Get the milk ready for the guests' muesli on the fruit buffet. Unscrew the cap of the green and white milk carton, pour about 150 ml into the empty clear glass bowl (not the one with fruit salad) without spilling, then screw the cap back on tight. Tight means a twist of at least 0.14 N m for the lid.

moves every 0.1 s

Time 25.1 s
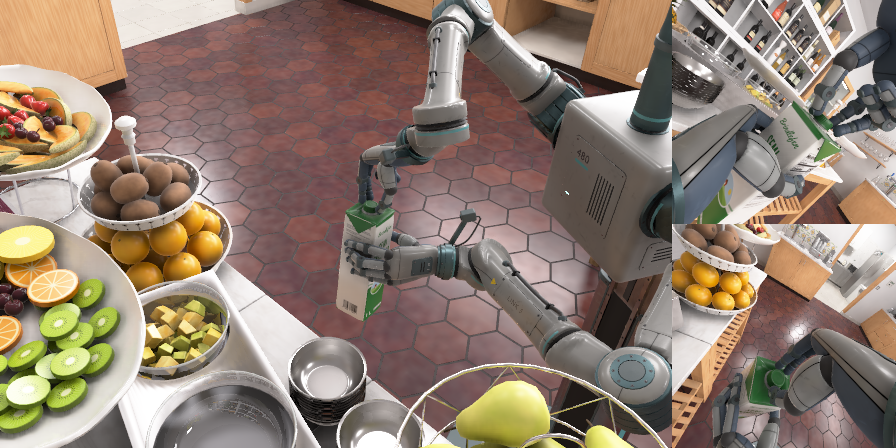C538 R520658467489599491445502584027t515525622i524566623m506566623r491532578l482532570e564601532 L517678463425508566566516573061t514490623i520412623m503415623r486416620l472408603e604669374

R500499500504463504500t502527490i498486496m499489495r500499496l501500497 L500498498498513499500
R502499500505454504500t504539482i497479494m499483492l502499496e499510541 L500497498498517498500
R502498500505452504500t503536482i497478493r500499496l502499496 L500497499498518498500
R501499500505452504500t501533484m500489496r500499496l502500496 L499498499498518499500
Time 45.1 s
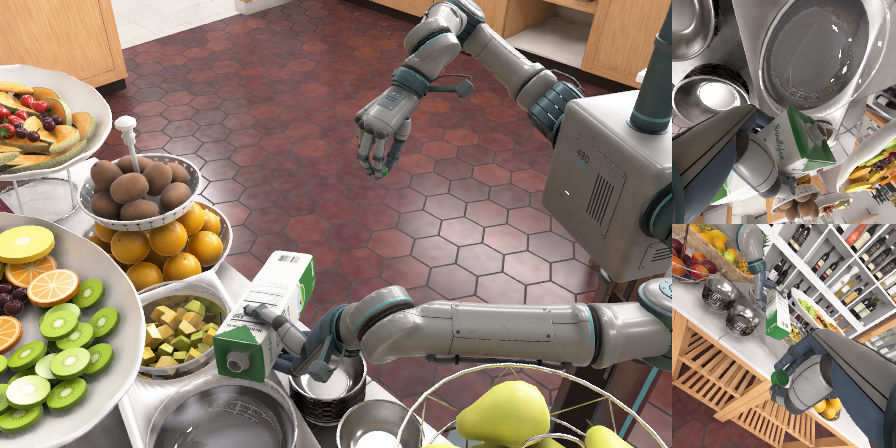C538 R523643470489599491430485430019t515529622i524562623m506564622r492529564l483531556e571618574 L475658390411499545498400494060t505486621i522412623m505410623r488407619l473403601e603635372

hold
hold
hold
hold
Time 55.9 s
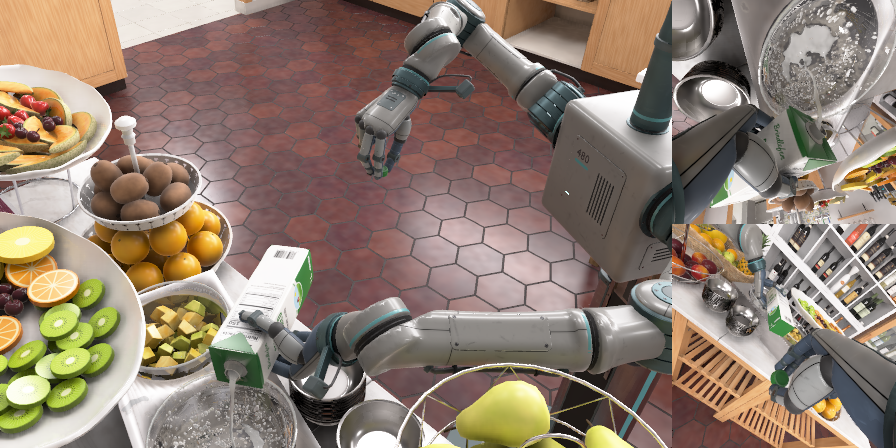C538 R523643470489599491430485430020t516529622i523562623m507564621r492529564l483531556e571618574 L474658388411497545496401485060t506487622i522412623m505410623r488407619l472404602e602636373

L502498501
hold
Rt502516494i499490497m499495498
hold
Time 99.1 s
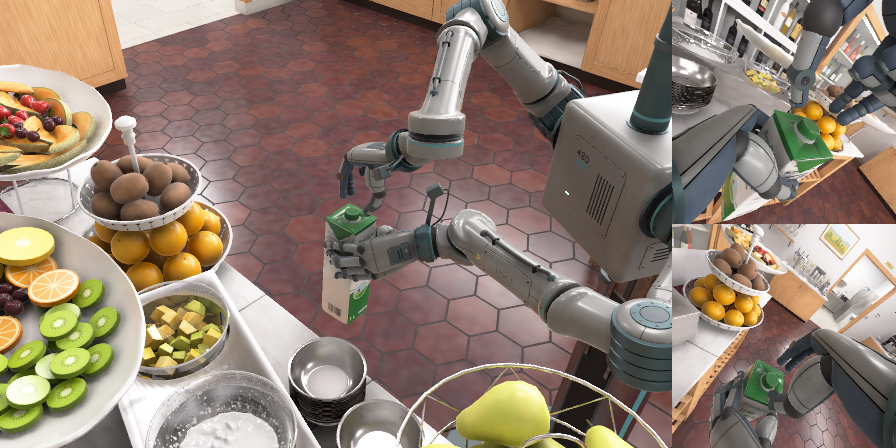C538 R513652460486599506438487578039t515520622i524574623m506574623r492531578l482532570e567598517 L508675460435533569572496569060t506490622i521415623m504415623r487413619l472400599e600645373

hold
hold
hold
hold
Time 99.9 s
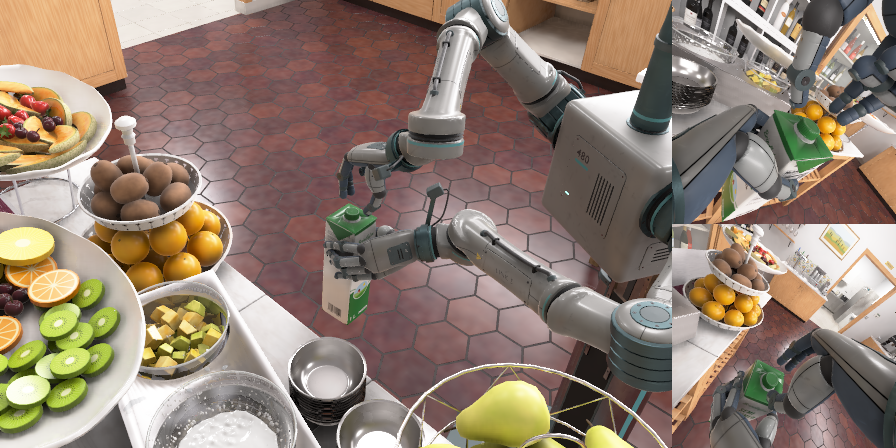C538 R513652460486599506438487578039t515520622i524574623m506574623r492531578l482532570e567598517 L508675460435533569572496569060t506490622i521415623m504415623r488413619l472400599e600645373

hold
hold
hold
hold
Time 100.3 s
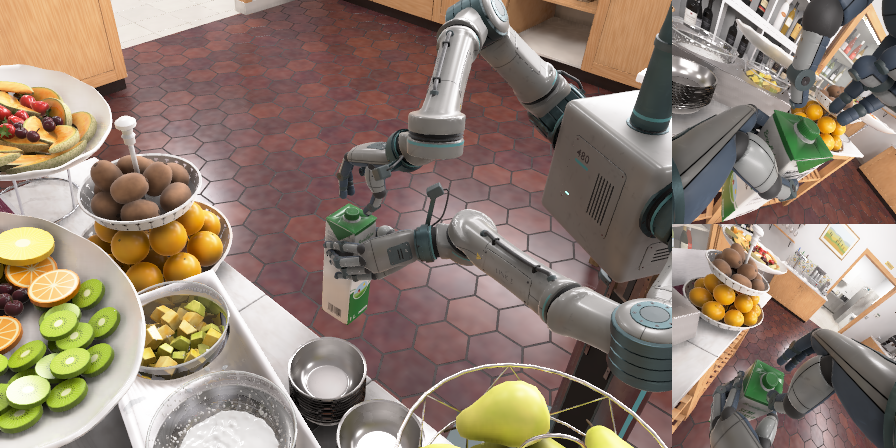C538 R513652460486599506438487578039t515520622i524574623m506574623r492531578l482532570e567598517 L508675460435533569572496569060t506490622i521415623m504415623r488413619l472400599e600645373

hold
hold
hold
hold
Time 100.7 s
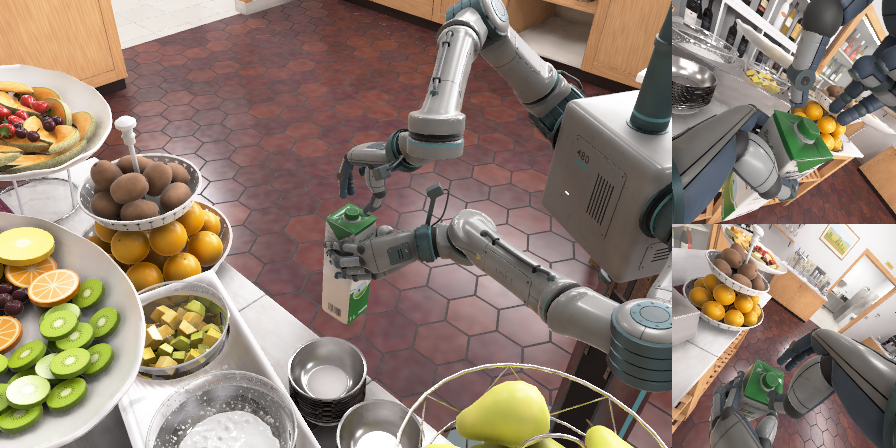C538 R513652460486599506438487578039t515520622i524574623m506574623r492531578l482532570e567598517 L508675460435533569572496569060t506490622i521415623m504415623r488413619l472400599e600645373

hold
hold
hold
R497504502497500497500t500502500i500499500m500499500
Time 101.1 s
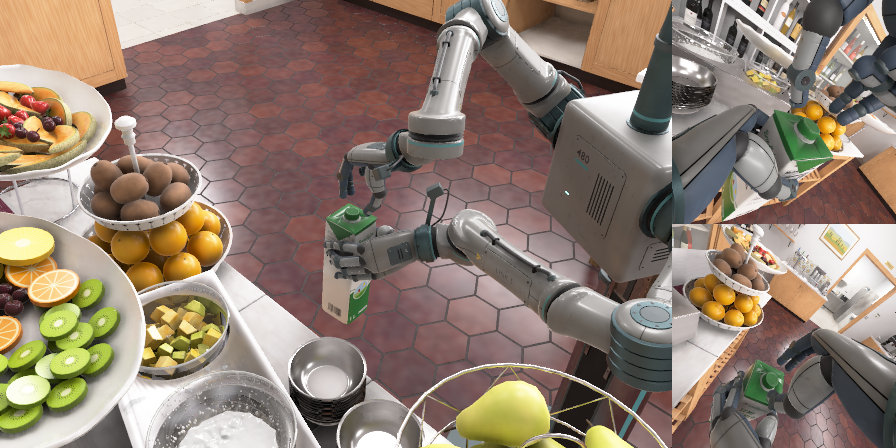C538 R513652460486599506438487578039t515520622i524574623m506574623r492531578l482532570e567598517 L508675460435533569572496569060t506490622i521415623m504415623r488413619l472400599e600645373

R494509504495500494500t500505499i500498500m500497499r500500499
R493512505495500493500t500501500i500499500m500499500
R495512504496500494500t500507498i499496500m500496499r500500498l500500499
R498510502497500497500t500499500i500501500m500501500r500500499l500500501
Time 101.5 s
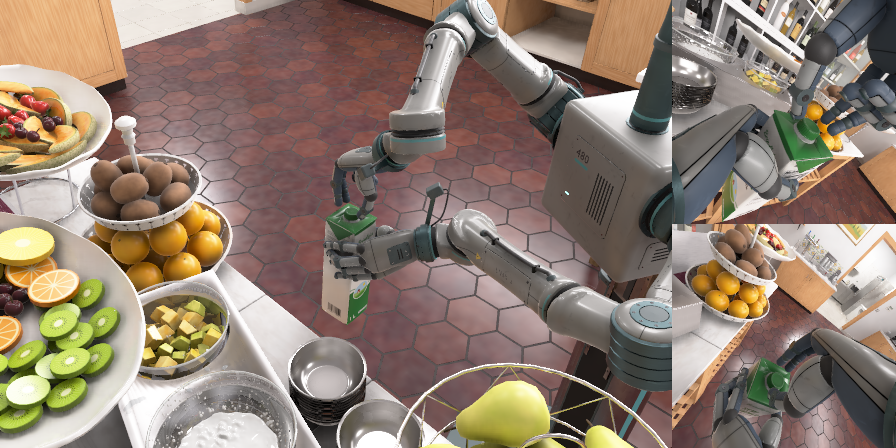C538 R511657461495600499438498578034t515524622i524572623m506572622r492531578l482532570e563601521 L508675460435533569572496569060t506490622i521415623m504415623r488413619l472400599e600645373

R500507500i500501500
R501505499 L501498500
R501504500
hold
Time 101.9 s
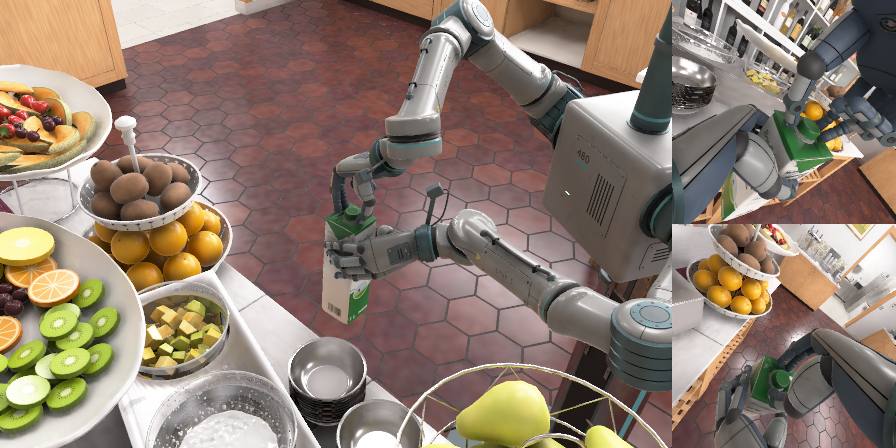C538 R510660461495600498438499578036t515523622i524573623m506573622r492532578l482532570e562603522 L508675460435533569572496569060t506490622i521415623m504415623r488413619l472400599e600645373

L501498500
hold
hold
Lt511462490i499513500m501511499r500503501
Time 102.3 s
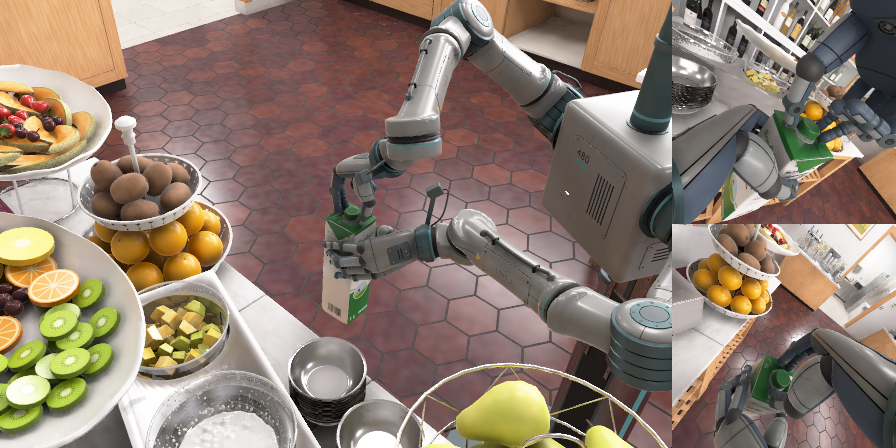C538 R510660461495600498438499578036t515523622i524573623m506573622r492532578l482532570e562603522 L508675460435533569572496569060t506490622i521415623m504415623r488413619l472400599e600645373

hold
Lt511461489
Lm500513498r500501500
hold
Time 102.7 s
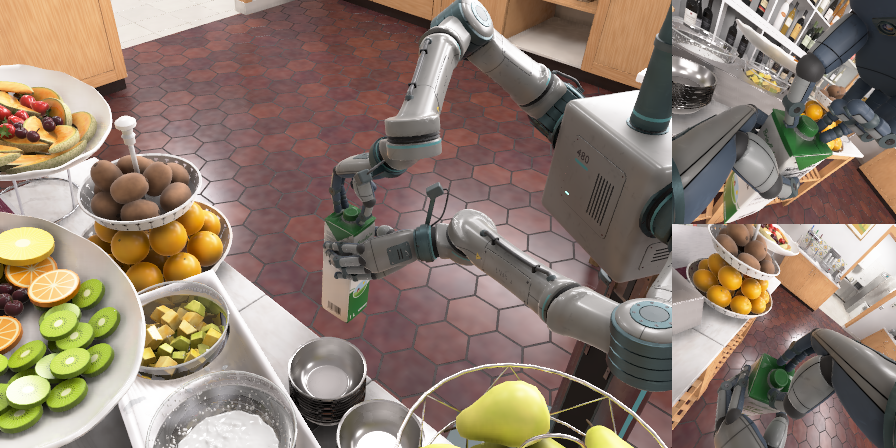C538 R510660461495600498438499578036t515523622i524573623m506573622r492532578l482532570e562603522 L508675460435533569572496569060t508489622i521413623m504413623r488413620l472400599e600645373

Lt508462490i500515501r500501500
hold
hold
Lt509463490
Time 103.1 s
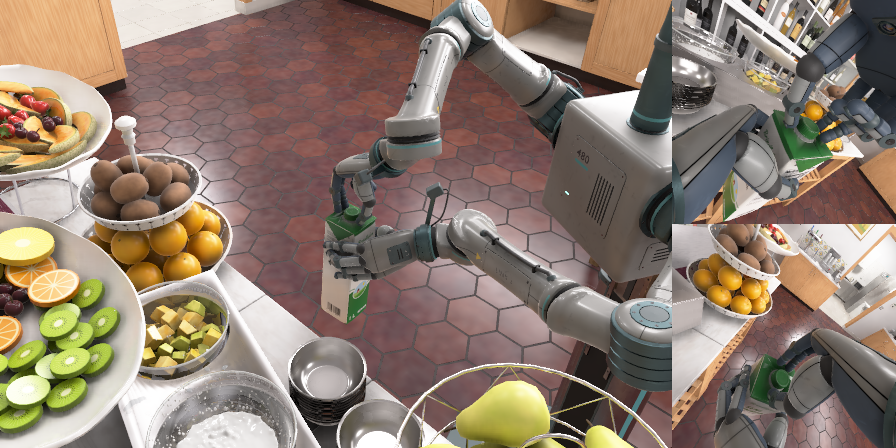C538 R510660461495600498438499578036t515523622i524573623m506573622r492532578l482532570e562603522 L508675460435533569572496569061t506489622i521414623m504414623r487412620l472400599e600645373

Rt500508500i500493500m500493500
R501499501t500505499i500497500m500498500
R501499501500501500500t500500501i500499500
Rt500498500i500495500m500496500
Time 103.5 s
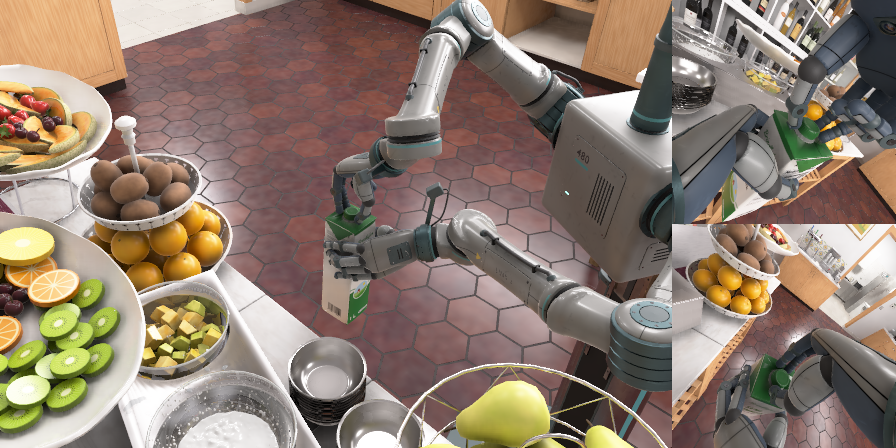C538 R510660461495600498438499578029t515526622i524569623m506570622r492532578l482532570e562603522 L508675460435533569572496569061t506490622i521414623m504414623r487412620l472400599e600645373

R501500501500501500500i500496500m500496500
R501500501500501500500i500495500
R501499500500502500500i500496500m500496500 Li500513500m501512499
Ri500497500
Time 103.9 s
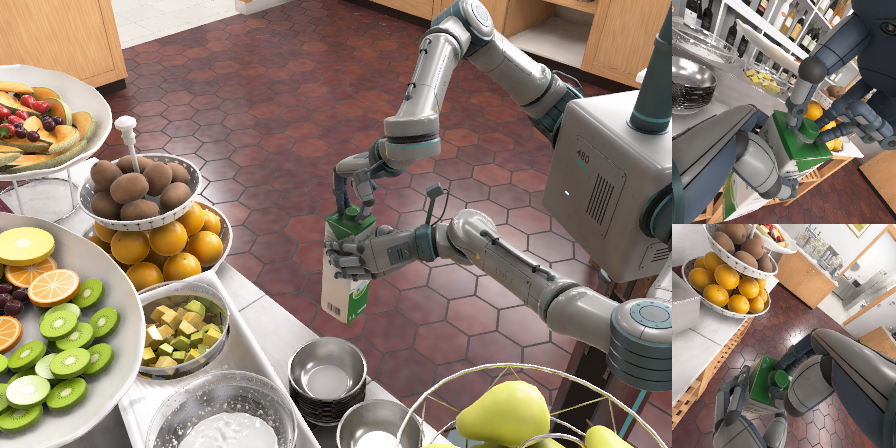C538 R510660461496600498440499580025t515525622i524564623m506566622r492532578l482532570e562603522 L508675460435533569572496569061t506490622i521414623m504414623r487412620l472400599e600645373

R501500500500503500500t501508498i499496499m500498499
R501500500500508500500t502524492i498488497m500491496r500499496l501500497
R501500500499514500500t504537483i497481494m499484492l501499496
R501499500499517500500t505538481i497478492m499481491r500499496l502499496
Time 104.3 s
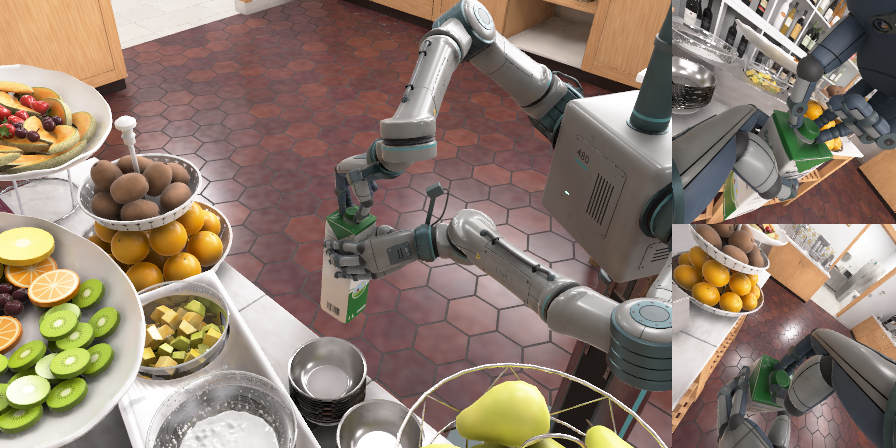C538 R511660461495600497449500586019t515529621i523561623m506564622r492531575l482532568e562603519 L508675460435533569572496569060t506490622i522414623m505414623r488412620l472400599e600645373

R501499500499518499500i497478492m499480490r500499496l502499496
R501499500499517499500t506536482i496480493r500499496l502500496
R501499501500515500500t506529487i495485495m501484493r500499496l501499496
R501499501500508500500t507524490i495489496m502489495r500499496l501499496
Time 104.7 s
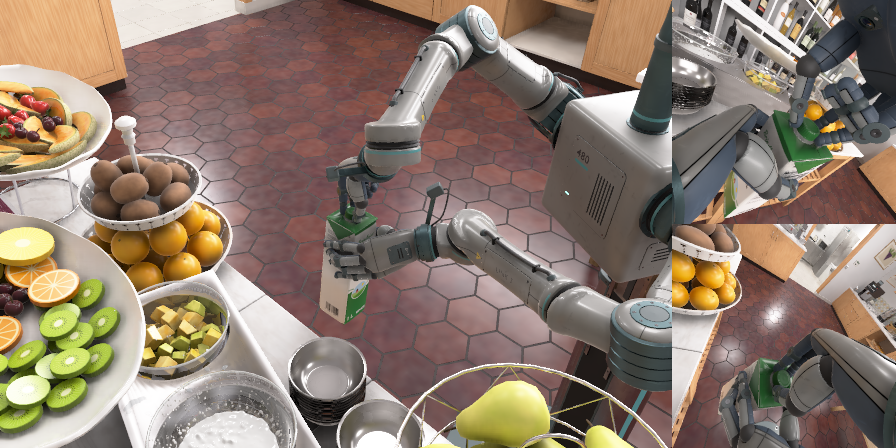C538 R511660461496600498472501596017t510529621i524559622m504563622r492530572l484531562e563604512 L508675460436533569572497569060t505490622i522414623m505414623r488412620l472400599e600645373

Rt509518494i498492498m502492497r500499496l500499496
Rt509513497i499494499m500494498r500499496
Rt508504499i499498499m500498499r500499496l500500497
Rt507505499i499497499m500496499r500500496l500501499
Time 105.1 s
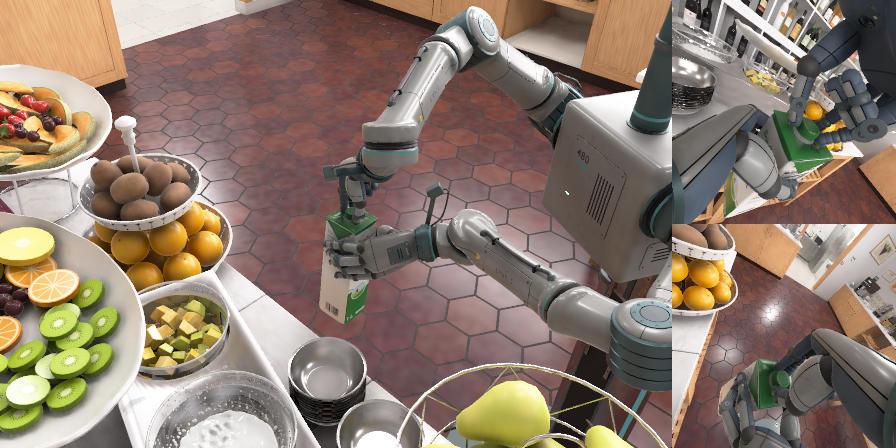C538 R511660461496600498474501597020t513528622i524560622m506564622r492528567l483530558e563604512 L508675460436533569572497569060t505490622i522414623m505414623r488412620l472400599e600645373

Rt507508498i498496499m500495498
R501499500500501500500t505514496i498493498m500492497
Rt505523492i498489497m500488495r500501498l501501502
Rt506532486i497484495m499484493
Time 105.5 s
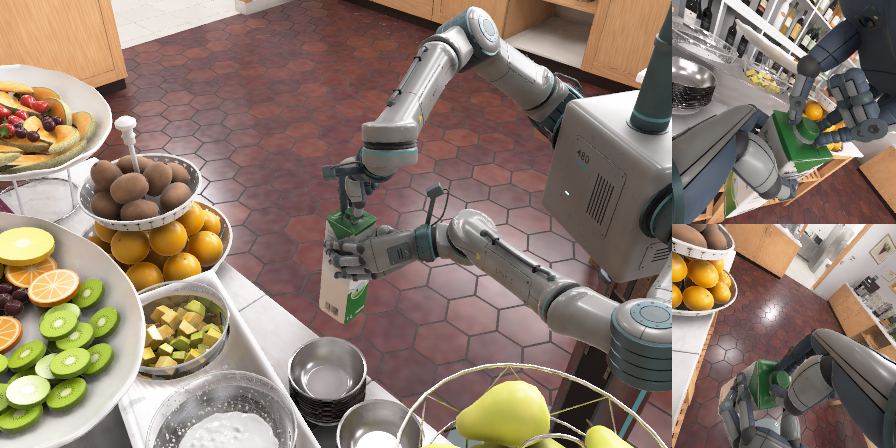C538 R511660461496600498475501597019t515528622i524561622m506564622r492529565l483531557e563604512 L508675460436533569572497569060t505490622i522414623m505414623r488412620l472400599e600645373

Ri497484495l501500501 Lt512462490i498513500m499512498
Rt505530486
Rt503527488i498486496l500500499
Rt502524490i498488496m501488495r499500498
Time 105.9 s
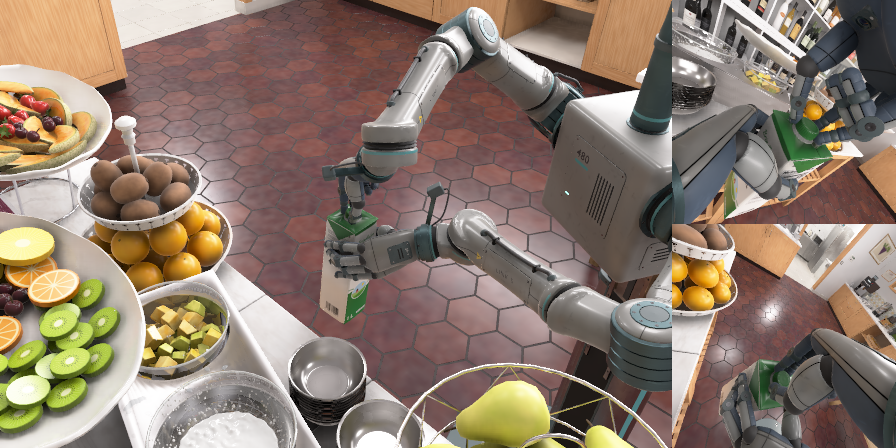C538 R510660461496600498475501597017t517530621i523559622m505563622r492529565l483531557e563604512 L509675461436533569572497569060t505489622i521415623m504414623r487412620l472400599e600645373

Rt501520492i498491497m501490496
Rt500516494i499494498m501493497
Rt500513496i499496499m500495498r500500498
Rt500511496i499497499m500496498
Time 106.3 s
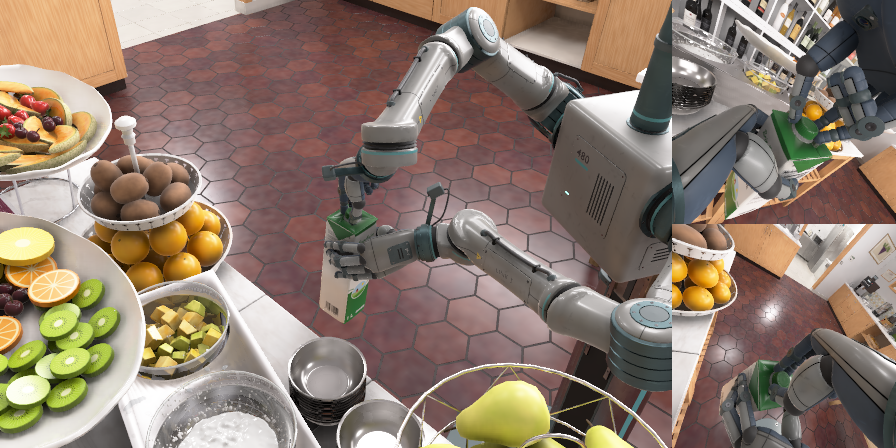C538 R510660461496600498475501597019t517528622i524559622m506563622r492529564l483531556e563604512 L508675460435533569572497569060t506489622i521415623m504414623r487412620l472400599e600645373

Rt500511497i499498499m500495498
Rt500512496i499496499m500494498
Rt500518494i499493498m500492497l501500501
Rt501523492i498490497m499489496
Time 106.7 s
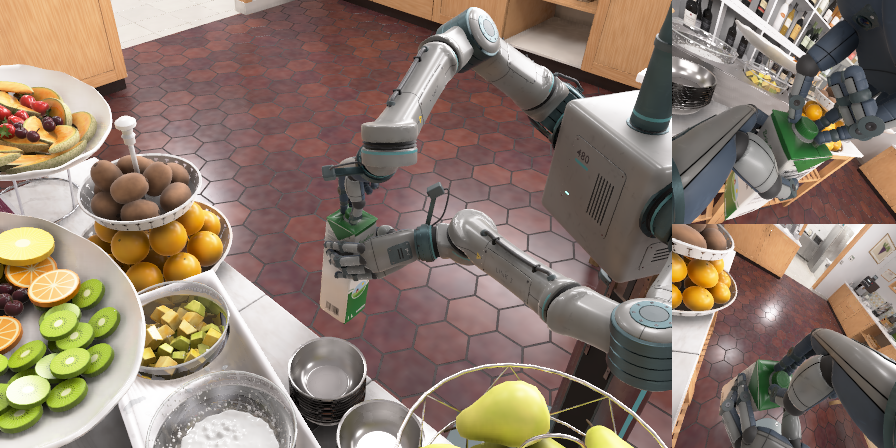C538 R510660461496600498475501597019t517528622i524560622m506563622r492529564l483531556e563604512 L508675460435533569572497569060t506489622i521414623m504414623r487412620l472400599e600645373

Rt501525491i498489497m499488495
Rt501528488i498487496m499486494
hold
Rt500524490i498490497m500488495
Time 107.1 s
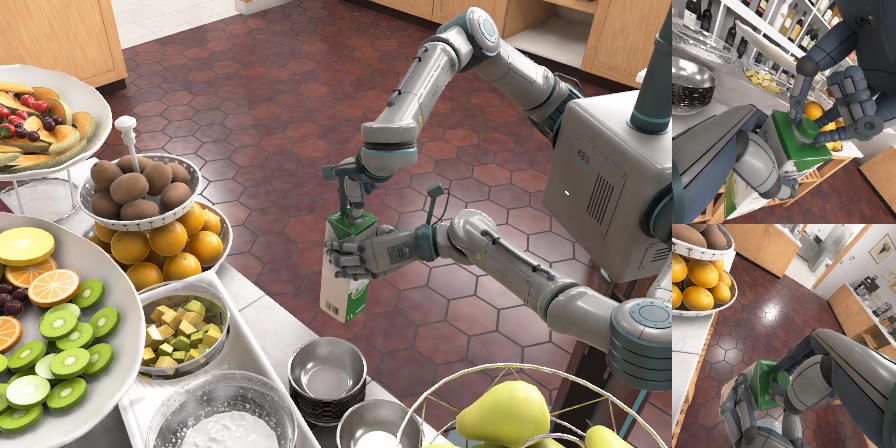C538 R510660461496600498475501597017t517529621i524558622m505563622r492529564l483531556e563604512 L509675461435533569572497569060t506489622i521415623m504414623r487412620l472400599e600645373

Rt499520493i498493498m501491496
Rt499516494i498495498m501493497
Rt498513496i498496499m501494498
Rt498511496i498496499m500495498
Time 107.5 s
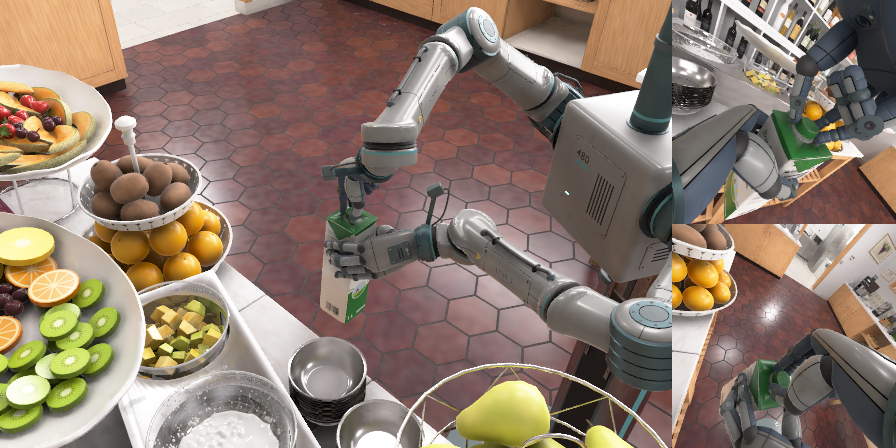C538 R510660461496600498475501597019t517529622i524560622m506564622r492529564l483531556e563604512 L508675461435533569572497569060t506489622i521415623m504414623r487412620l472400599e600645373

Rt499516494i498493498m500491496
Rt499520492i498491497m499489495
Rt499522492i498490497m499488495
Rt500528488i498487496m499486494
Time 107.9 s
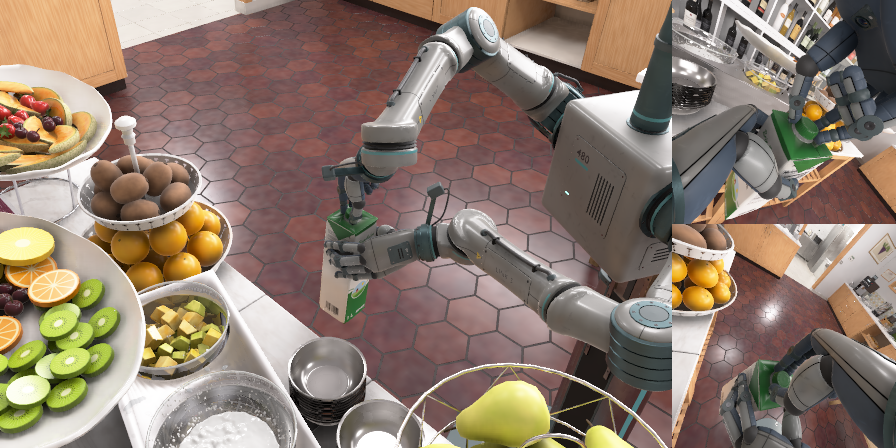C538 R510660461496600498475501597018t516529621i523559622m505563622r492529564l483531556e563604512 L509675461435533569572497569060t506489622i521415623m504414623r487412620l472400599e600645373

Rt501530486i498486496m500484493
Ri498487496
Rt500529487
Rt499524490i498492497m500489495
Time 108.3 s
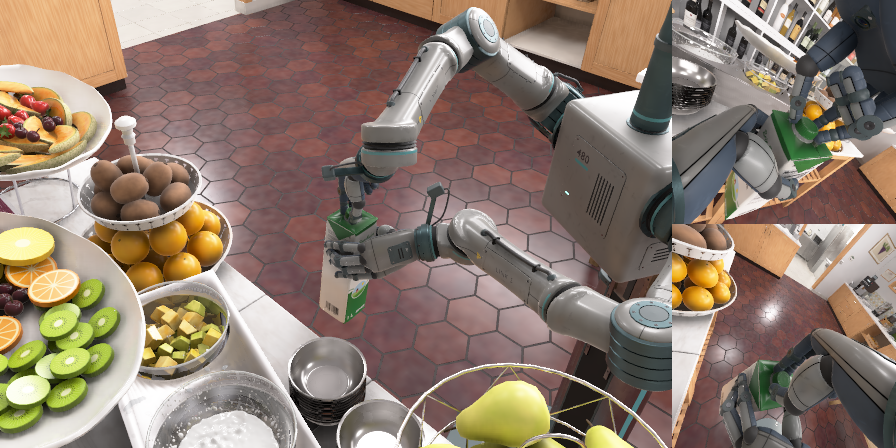C538 R510660461496600498475501597017t516529621i524558622m506563622r492529564l483531556e563604512 L509675461435533569572497569060t506489622i521415623m504414623r487412620l472400599e600645373

Rt498518493i498495499m500492497
Rt497513495i499498499m500495498
Rt497510497i499500500m500496499
Rt497509498m500497499
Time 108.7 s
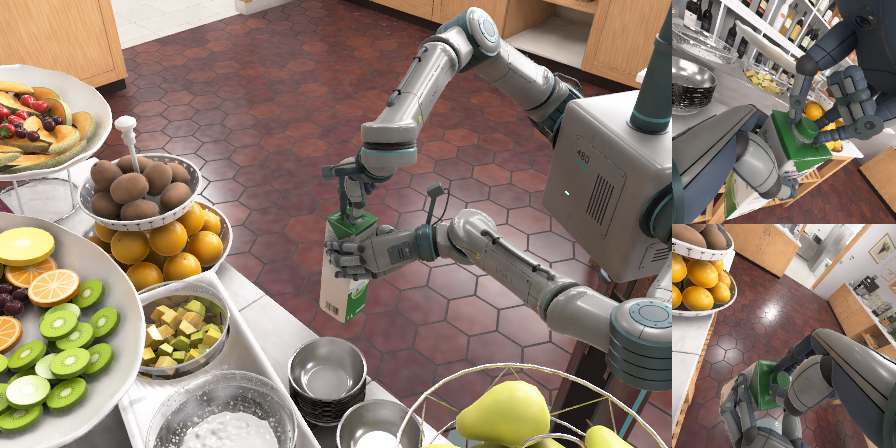C538 R510660461496600498475501597019t516528621i524560622m506564622r492529564l483531556e563604512 L509675461435533569572497569060t506489622i521415623m504414623r487412620l472400599e600645373

Rt497511497i499498500m500494498
Rt498516495i499494499m500491497
Rt498518493i499493498m499491496
Rt498519493m499490496
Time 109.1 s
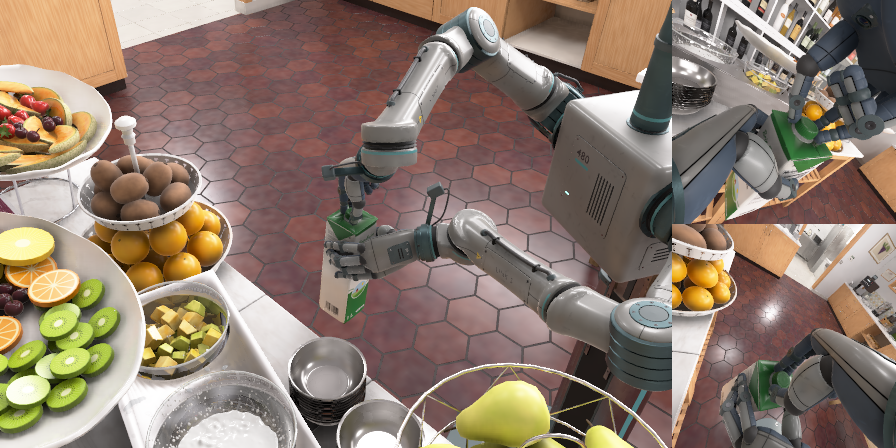C538 R510660461496600498475501597019t516528622i524559622m506564622r492529564l483531556e563604512 L508675461435533569572497569060t506489622i521415623m504414623r487412620l472400599e600645373

hold
Rt499522492i498492498m500489495
Rt500528488i498489497m500485493
Rt500529487
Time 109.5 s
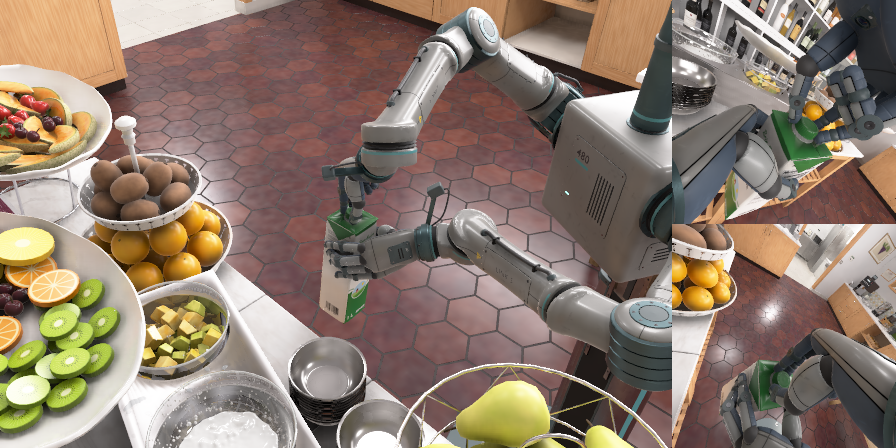C538 R510660461496600498475501597018t516528622i524558622m506563622r492529564l483531556e563604512 L509675461435533569572497569060t506489622i521415623m504414623r487412620l472400599e600645373

Rt499526489i498491497m499487494
Rt498522491i498494498m499490496
Rt498517494i499496499m500493497
R502499501500504500500t497515495i499497499m500492497
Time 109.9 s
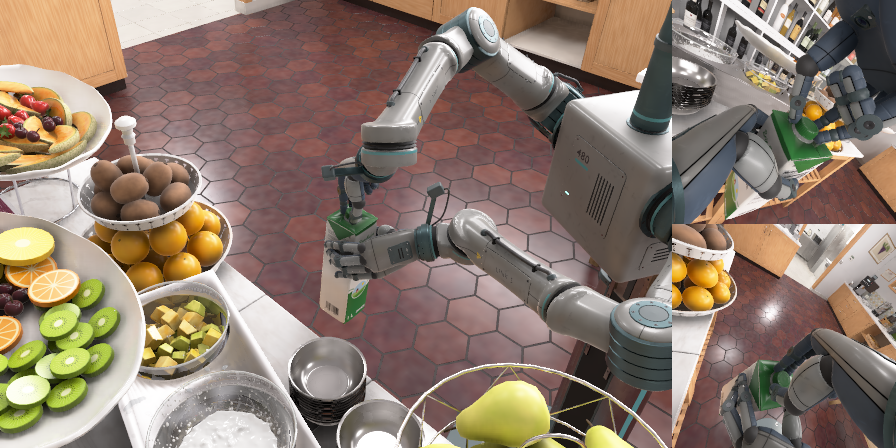C538 R510660461496600498475501597018t516529621i524559622m506564622r492529564l483531556e563604511 L509675461435533569572497569060t506489622i521415623m504414623r487412620l472400599e600645373

R502499501499511500500t498518493i499494498m500489495
R502500500499510500500t498517494m499489496
R501500500500505500500t499521492i498493498m499488495
Rt501525490i498491498m499486494
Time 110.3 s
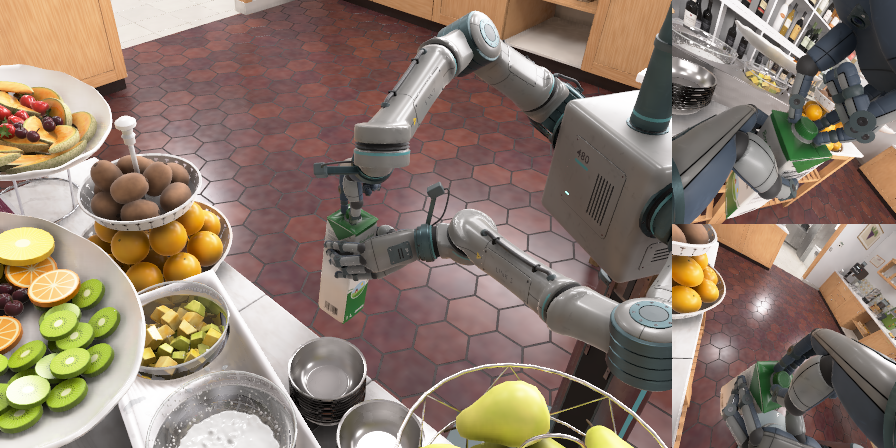C538 R510660461495600497487502599018t514529621i524559622m506564622r492529564l483531556e563605509 L508675461435533569572497569060t506489622i521415623m504414623r487412620l472400599e600645373

R502499501t502527488i498490497m500485493 Lt511462490i501513501m500512499r500501500
Ri498489497m500484493
Rt502524491i498492498m500487495
Rt501520493i498494499m499489496
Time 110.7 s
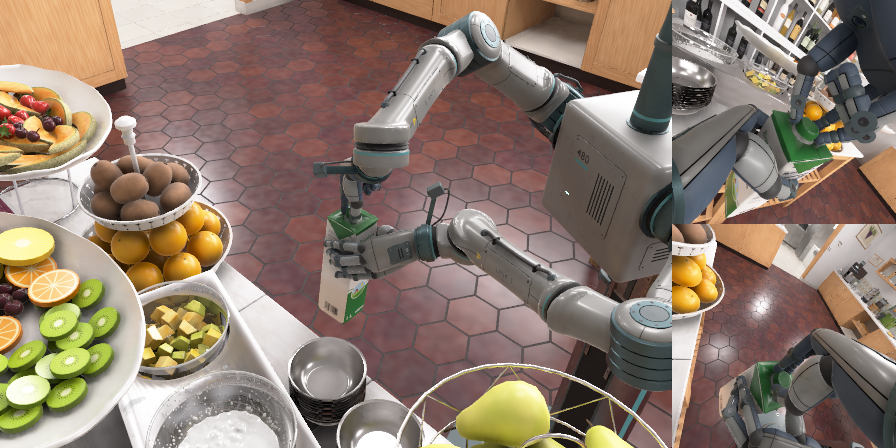C538 R510660461495600498487502599017t514529621i524558622m507564622r492529564l483531556e563605509 L509675460435533569572497569060t506490622i522415623m505414623r487412620l472400599e600645373

Rt501517494i499497499m499490496
Rt501515495i499498499m499492497
Rt501512497i500499500m499493498
Rt500511497
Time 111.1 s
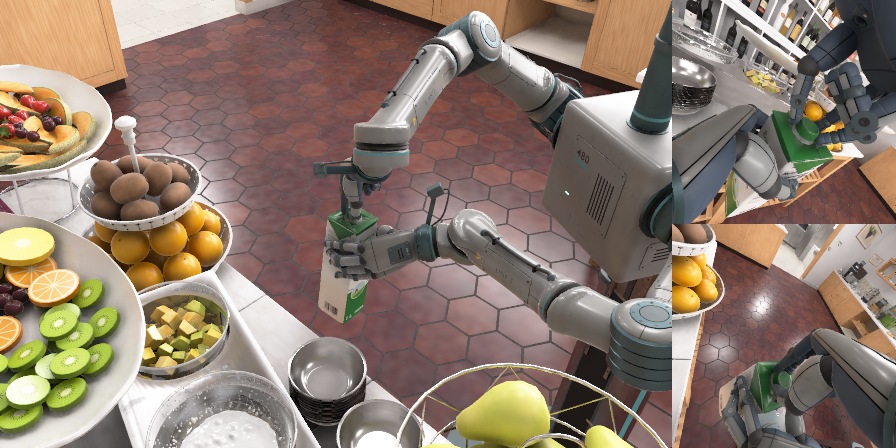C538 R510660461495600498487502599019t514529622i524559622m506565623r492529564l483531556e563605509 L508675460435533569572497569060t505490622i522415623m505414623r487412620l472400599e600645373

Rm500491497
Rt501511497
Rt501508498i499499500m500493498r500500499l500500501
Rt500503499m499498499l500500501
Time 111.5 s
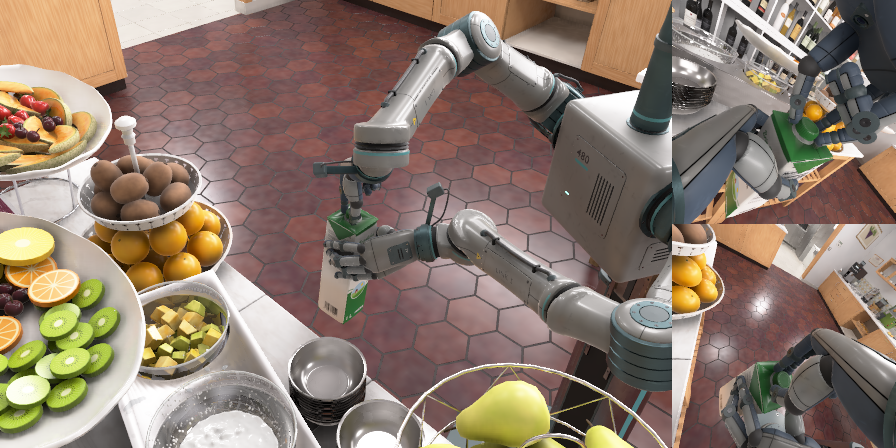C538 R510660461495600498487502599019t514528622i524559622m507564623r492529564l483531556e563605509 L508675460435533569572497569060t505490622i522415623m505414623r487412620l472400599e600645373

R501500501500499500500t499500500i500501500m499501500r499500500l501500500
Rt500498500i500503501m500504500r499500500l501500500
R501499500500497500500t500496500i500505501m500506500r500500499
R501499500501487500500t500492499i501518501m500508500r500500503l500501504 Lt512462490i499513500
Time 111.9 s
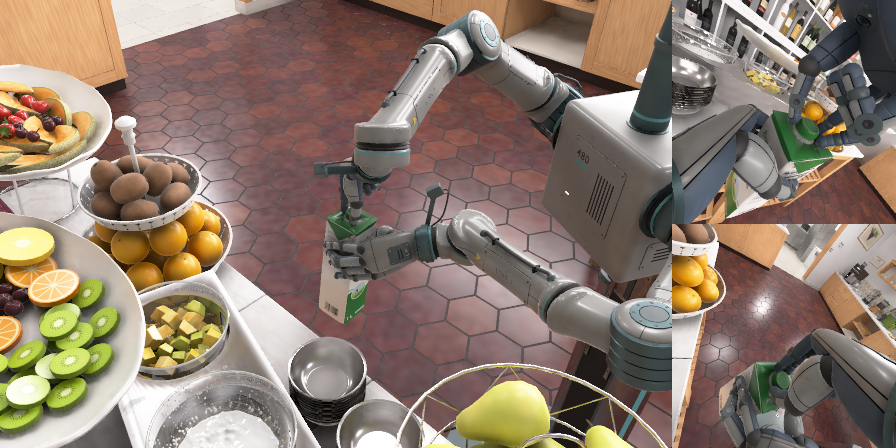C538 R511660461496600497485502599026t515525622i524562623m506568623r492529564l483531556e563605510 L508675460435533569572497569060t506490622i522414623m504414623r487412620l472400599e600645373

R501500500501474501500i500513500m500505500r500499506l500500505
R501500500501462501500t501499500i500507500r499501509l500500510 Lt511461489
R501499500502454501500i499499499r499501507l500501510e495497542
R501499500502455501500r500501505
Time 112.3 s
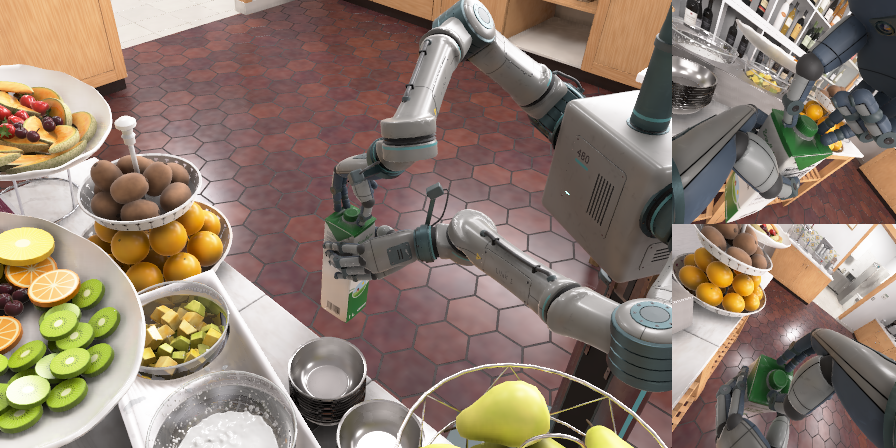C538 R510660461496600498437499577038t515521622i524574623m506573623r491530573l482531565e562603522 L508675460435533569572496569060t508489622i521413623m504413624r487412620l472400599e600645373

R501500500501459501500r500501503l500501505 Lt509463489i499515500m500513498
R501500499501469500500t500501500r500501502
R501499499501479500500r500501502 Lt508463490r501502500
R501499499500489501500l500501502
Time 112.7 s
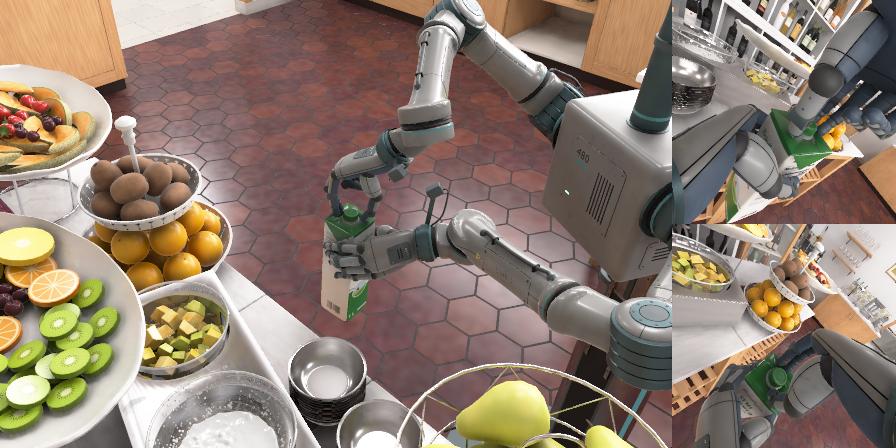C538 R511660461496600498408497539036t515522622i523573623m506573623r492531578l482532569e561604536 L508675460435533569572496569060t508488622i521413623m504413623r487412620l472400599e600645373

hold
hold
hold
Lt507464490i500516501m500514498
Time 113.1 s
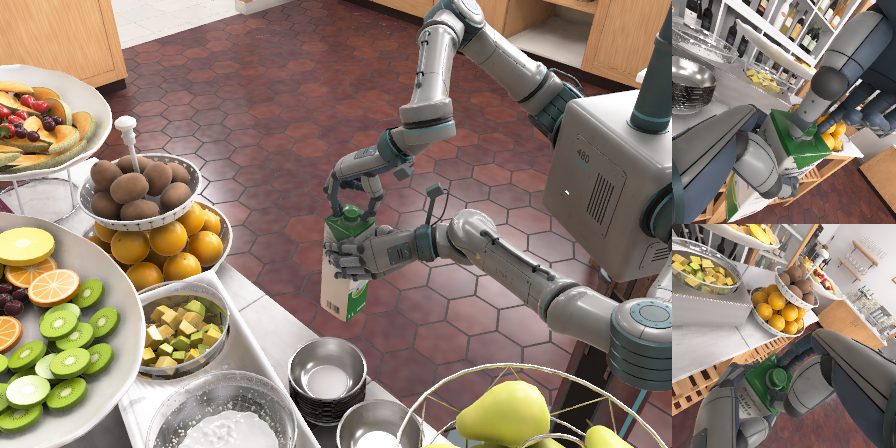C538 R511660461495600498407496536036t515522622i523573623m506573623r492531578l482532570e561605537 L508675460435533569572496569060t508488622i520413623m504413623r488412620l472400599e600645373

hold
hold
hold
hold
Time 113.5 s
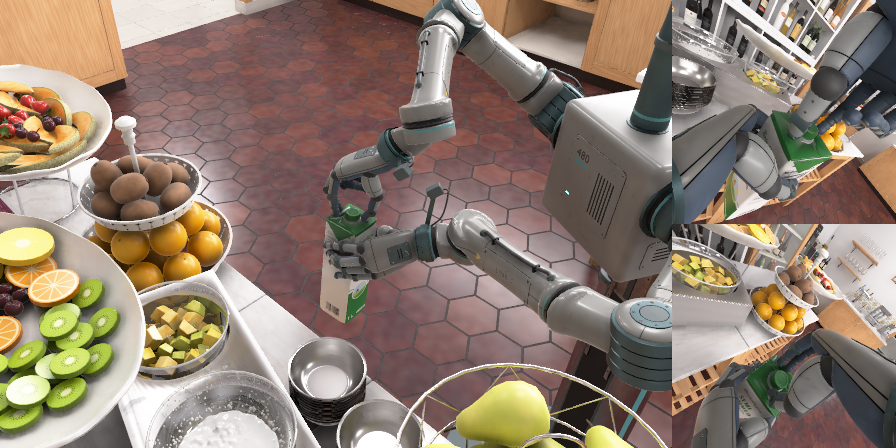C538 R511660461495600498407496536036t515522622i523573623m506573623r492531578l482532570e561605537 L508675460435533569572496569060t505489622i521414623m504414623r488412620l472400599e600645373

hold
hold
hold
hold
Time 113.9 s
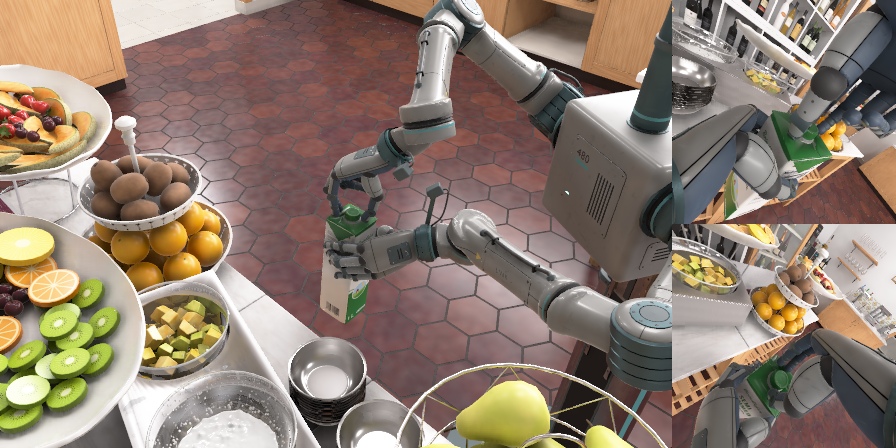C538 R511660461495600498407496536036t515522622i523573623m506573623r492531578l482532570e561605537 L508675460435533569572496569060t505489622i521414623m504414623r488412620l472400599e600645373

Rt500512500i500489500m500489500
R501499499500501500500t501510498i500496500m500495499r500500498l500500499
R502499498t500503500i500496500m500496500r500500499l500500501
R502499498500501500500t500506498i500495499m500497499l501500500
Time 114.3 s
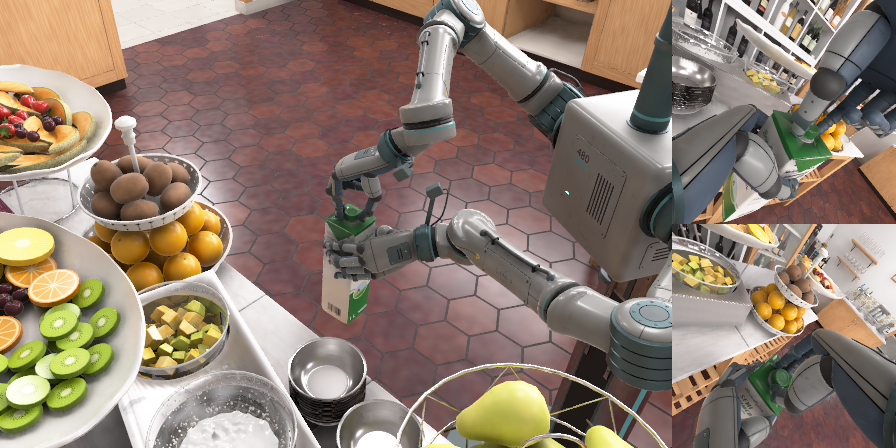C538 R511660461495600498407497537024t515528622i524567623m506567623r492531578l482532570e561604536 L508675460435533569572496569060t506489622i521414623m503414623r488412620l472400599e600645373

R501498499500502500500t502521493i499485497m500488496r500499497l501499498
Rt505535483i497479494m499481492r500499496l501499496 Li501514501m501512499r499501500
R501499500500501500500t506538479i497478493m499479490r500499496l502499496
R501499501500503500500t506538479m499478490r500499496l502500496
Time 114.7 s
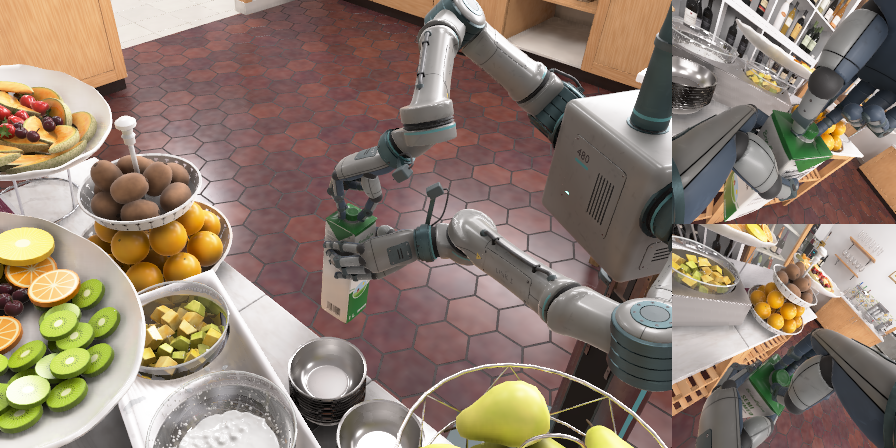C538 R511660460495600498408497539018t515531621i524562623m505565622r492530575l482531567e561604535 L508675460435533569572496569060t506489622i522414623m504414623r488412620l472400599e600645373

R501499501499511500500t505534482i496481494m501480491r500499496l502500496
R500499500499521500500t505528487i495487496m503483493r500499496l501499496
R500499500499526499500t505519493i496491498m504489496r500499496l501499496
R501499500499527499500t506512497i498495499m500492497r500499496l500499496
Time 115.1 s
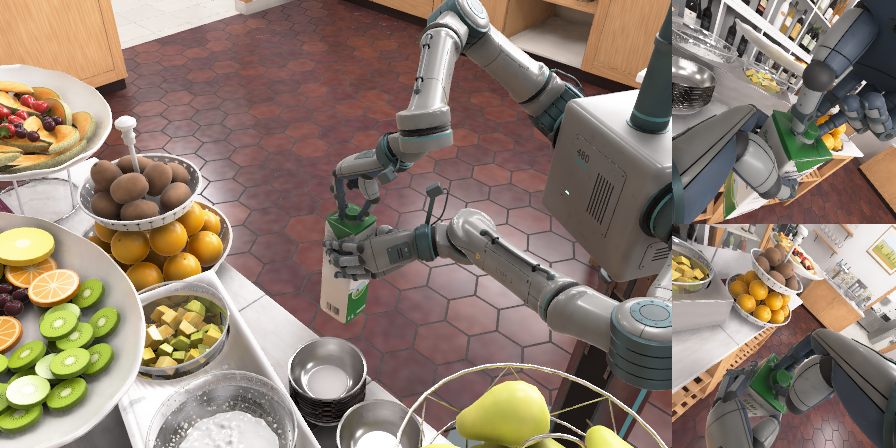C538 R511660460496600498421498561018t512531621i524561623m506566624r492529571l484530561e562603528 L508675460436533569572496569060t505489622i522414623m504414623r487412620l472400599e600645373

R501499501499526499500t506503500i499500500m500496499r500499496l500500496
R501499501499523500500t505501500i500502501m501497499r500500496l500501499
R502499501500514500500r499501499l500501503
R502499500500505500500t502508498i499500500m500494498r499501502l500501505 Lt512463490i498513500
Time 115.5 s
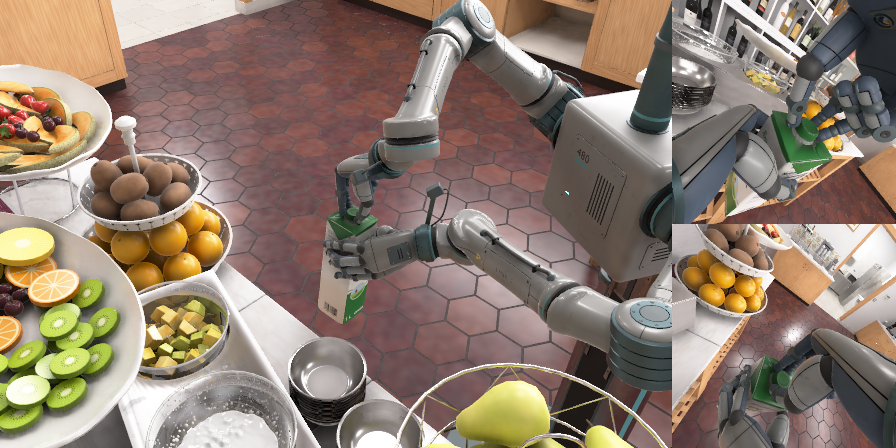C538 R511660461496600498444499583021t515528622i524562623m507566624r492529567l483531559e563602519 L508675460435533569572496569060t504489621i522414623m505414623r487412620l472400599e600645373

Rt502513496i499496499m499492497r500501500l500500503
Rt502517494i499493499m499489496r500500497l501500500
Rt502518493i499492498m499488495l501500498
Rt503523491i498490497m499486494r500500496l501500498
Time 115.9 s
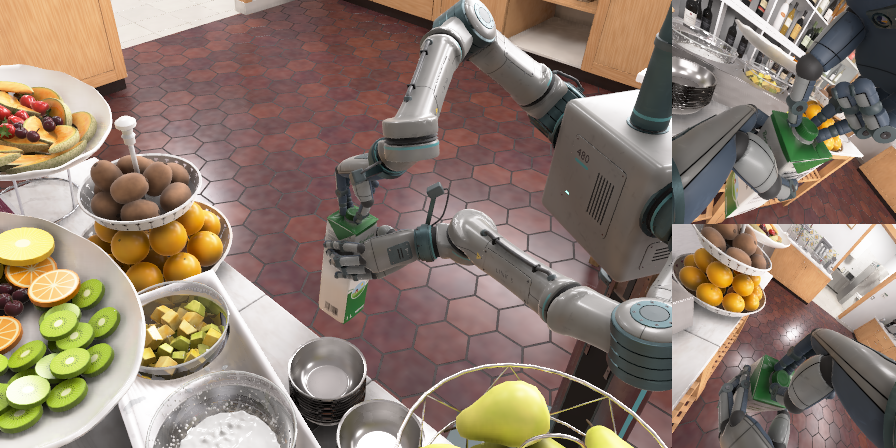C538 R511660461495600498445500583019t516530622i524562623m506565623r492529568l483531560e563602519 L508675460435533569572497569060t505489622i521414623m505414623r487412620l472400599e600645373

Rt503525489i498489497m499485493r500500496l500500498
Rt503527488i498488497m500484493r500500496
Rt502520492i498491498m500488495r500500498
Rt500506499i499497500m500496499r500500501l501500501 Lt512462490
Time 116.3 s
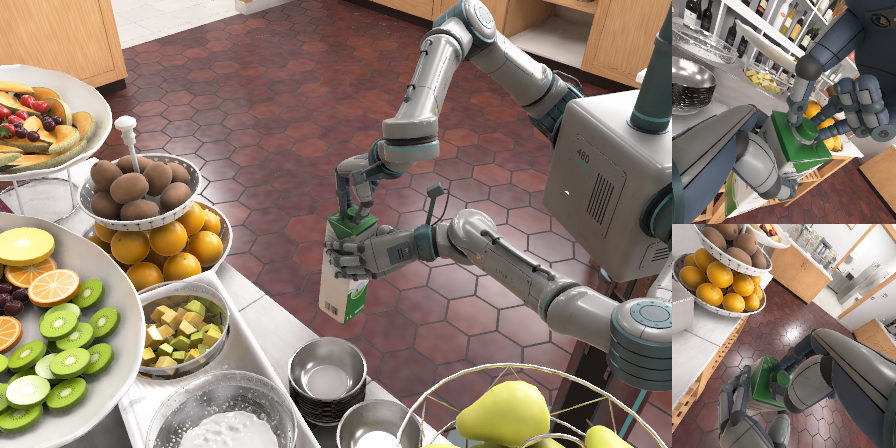C538 R511660461495600498445499583018t516530622i524561623m506565623r492529565l483531557e563602519 L508675460435533569572497569060t505489622i521414623m505414623r487412620l472400599e600645373

R501499500500501500500t500499500i500502500m499501500r500500502
Rt500497500i501506501m500504500
R501497500500501500500t500495500i500507500m500506500r500500501l500500501
R501492501t499488500i500512500m500511500r500500504l500500502
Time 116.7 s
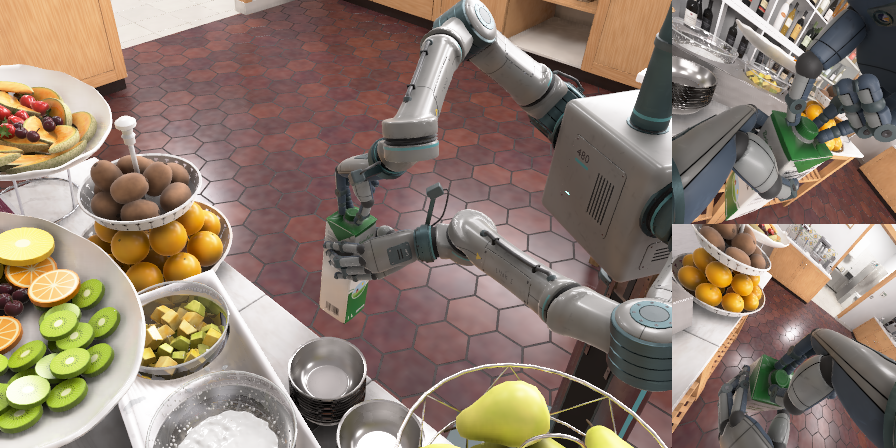C538 R511659460496600498446499584026t516527622i524566623m506569623r492529567l483531558e563602519 L508675460435533569572497569061t507490622i521414623m504414623r487412620l472400599e600645373

R502486501t499491500i500511500m500509500r499500505l499501508
R502481501r499502509
R502479501m501501500r499501504l500500504
R501483500r500501503l500501502
